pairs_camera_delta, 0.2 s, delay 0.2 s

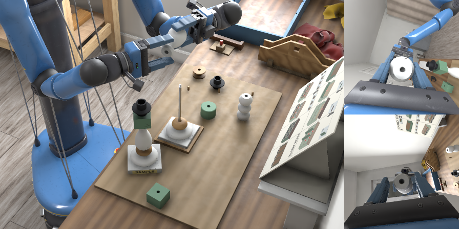R -11 -183 1385, 89 -32 32, 0 72 70, 65. L 10 -230 1434, -77 40 -49, -11 68 73, 54. Base. Camera 1267, 1 -71 -70

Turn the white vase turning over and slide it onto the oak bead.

R: position x=+3 y=-2 z=+2 rotation rx=+0.2 ry=+0.0 rz=-0.1 grip=-64 | L: position x=-1 y=+0 z=+0 grip=-10 | base forward=+0 left=+0 turn_left=+0.0
